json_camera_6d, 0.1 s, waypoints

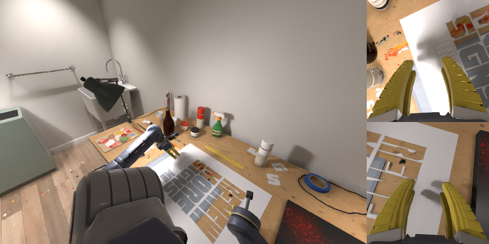R 277 427 660, 36 41 84, 81 31 -49, 62. L -61 199 955, 42 59 69, 48 51 -72, 62. Head 60 32. Camera 747, 0 -85 -52
{"right": {"position": [0.277, 0.427, 0.660], "rotation": [0.459, -0.861, 0.221, 0.813, 0.307, -0.494], "gripper": 0.062}, "left": {"position": [-0.061, 0.199, 0.955], "rotation": [0.773, -0.631, 0.064, 0.475, 0.509, -0.718], "gripper": 0.062}, "head": [1.050, 0.552]}

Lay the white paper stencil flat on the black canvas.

{"right": {"position": [0.278, 0.427, 0.660], "rotation": [0.459, -0.860, 0.225, 0.815, 0.306, -0.491], "gripper": 0.061}, "left": {"position": [-0.068, 0.230, 0.953], "rotation": [0.706, -0.708, -0.003, 0.464, 0.466, -0.753], "gripper": 0.062}, "head": [1.045, 0.554]}
